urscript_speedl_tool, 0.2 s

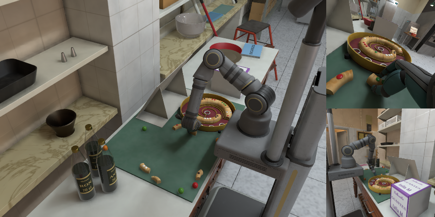R 151 1021 1137, -25 92 32, 79 0 61, 10, tips 13 24 104, 14 56 105, 5 37 60. Base. Camera 1045, 0 61 79, 100 0 0

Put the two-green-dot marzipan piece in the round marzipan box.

speedl(in_tool([0.003, 0.003, -0.007, 0.00, 0.00, 0.00]), a=5)
rq_move(255)
set_thumb([0.000, 0.007, -0.004])
set_index([-0.001, -0.008, -0.004])
set_middle([0.000, 0.000, -0.009])
set_base([0.000, 0.000, 0.00])
